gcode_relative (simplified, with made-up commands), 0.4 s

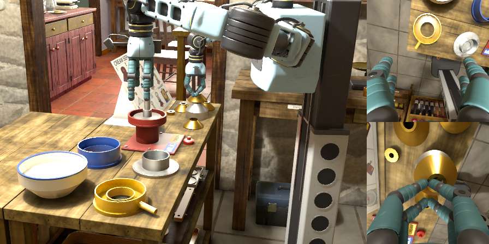R 293 -471 115, 1 0 -100, -100 -5 -1, 0, tips 19 -6 131, 19 8 131, -19 5 130, -19 -5 130. L 447 272 329, 0 0 -100, 0 -100 0, 112, tips 19 66 131, 19 -66 131, -19 -66 131, -19 66 131. Base. Camera 342 1397 631, 0 -94 -33, -100 0 2

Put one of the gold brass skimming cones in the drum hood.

T1 G91 G1 X0.8 Y-0.2 Z-16.7
